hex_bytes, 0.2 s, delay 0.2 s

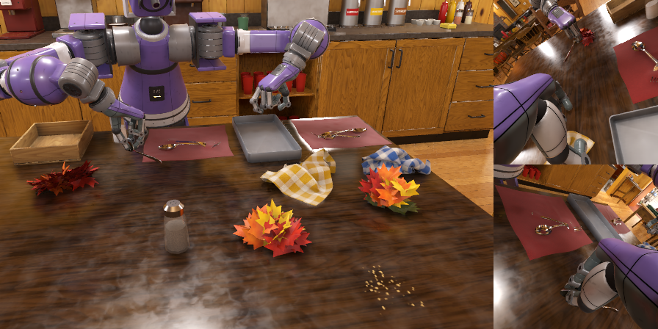R -308 400 940, 2 100 -2, 74 0 67, 0, tips 16 37 124, 23 48 125, 6 54 124, -10 43 55. L 67 344 1035, 1 100 0, 87 -1 50, 32, tips 16 -14 109, 16 -79 109, 7 -44 74, -10 -40 66. Base. Camera 1258, 0 44 90, 100 0 0

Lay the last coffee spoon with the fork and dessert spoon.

86799D81F7E37D26AEFFF800800800800800800800800800800800800800800800800800800A9E800800800800800800800800800800800800800800800
